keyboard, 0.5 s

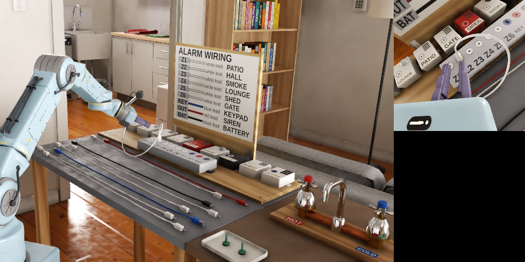R -168 451 1619, 84 50 21, 24 1 -97, 17. Base. Camera 1344, 1 28 96, 100 -4 0

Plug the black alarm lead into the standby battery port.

> a77 r34 w9 i10 e5 j21
